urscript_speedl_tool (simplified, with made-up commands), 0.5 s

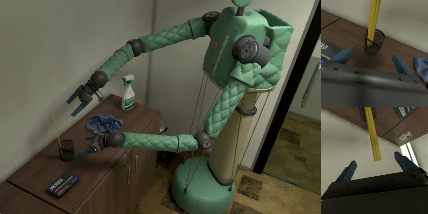R -374 939 1285, -65 70 -31, 43 0 -90, 110. L -315 1162 1242, -87 45 18, 20 -1 98, 110. Camera 1276, 6 57 82, 100 -10 0

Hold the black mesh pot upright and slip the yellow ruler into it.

halt
